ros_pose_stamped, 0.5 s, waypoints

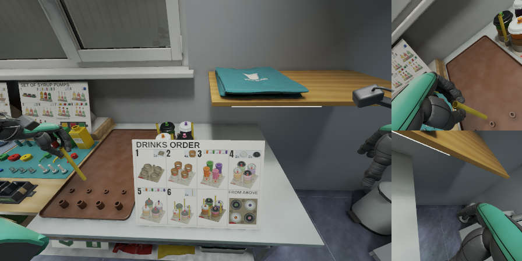R 426 -285 295, 0 0 -100, 89 -46 0, 96, tips 15 -12 123, 21 106 124, 4 106 125, -13 107 122, -28 104 102. L 329 551 230, 0 1 -100, -96 -29 -1, 7, tips 15 -35 125, 24 -58 126, 7 -55 125, -10 -40 65, -21 -40 58. Base. Camera 124 24 554, 77 23 -59, 27 -96 -2
right_pose: {position: {x: 0.4263, y: -0.2848, z: 0.2947}, orientation: {x: 0.853, y: 0.522, z: 0.001, w: 0.001}}
right_gripper: {position: 0.0960}
right_thumb: {thumb_x: 0.0150, thumb_y: -0.0120, thumb_z: 0.1231}
right_index: {index_x: 0.0211, index_y: 0.1056, index_z: 0.1242}
right_middle: {middle_x: 0.0040, middle_y: 0.1063, middle_z: 0.1253}
right_ring: {ring_x: -0.0125, ring_y: 0.1067, ring_z: 0.1216}
right_little: {little_x: -0.0281, little_y: 0.1044, little_z: 0.1022}
left_pose: {position: {x: 0.3294, y: 0.5506, z: 0.2296}, orientation: {x: -0.802, y: 0.598, z: 0.003, w: 0.007}}
left_gripper: {position: 0.0067}
left_thumb: {thumb_x: 0.0153, thumb_y: -0.0347, thumb_z: 0.1246}
left_index: {index_x: 0.0240, index_y: -0.0577, index_z: 0.1255}
left_middle: {middle_x: 0.0066, middle_y: -0.0551, middle_z: 0.1251}
left_ring: {ring_x: -0.0095, ring_y: -0.0402, ring_z: 0.0647}
left_little: {little_x: -0.0210, little_y: -0.0396, little_z: 0.0583}
base: {forward: 0.0000, left: 0.0000, turn_left: 0.000}

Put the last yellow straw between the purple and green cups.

right_pose: {position: {x: 0.4261, y: -0.2844, z: 0.2948}, orientation: {x: 0.853, y: 0.522, z: 0.001, w: 0.001}}
left_pose: {position: {x: 0.3289, y: 0.5511, z: 0.2295}, orientation: {x: -0.802, y: 0.598, z: 0.003, w: 0.007}}
left_gripper: {position: 0.0053}
left_thumb: {thumb_x: 0.0153, thumb_y: -0.0357, thumb_z: 0.1244}
left_index: {index_x: 0.0239, index_y: -0.0573, index_z: 0.1255}
left_middle: {middle_x: 0.0065, middle_y: -0.0542, middle_z: 0.1247}
left_ring: {ring_x: -0.0097, ring_y: -0.0404, ring_z: 0.0647}
left_little: {little_x: -0.0207, little_y: -0.0396, little_z: 0.0582}
base: {forward: 0.0000, left: 0.0000, turn_left: -0.025}
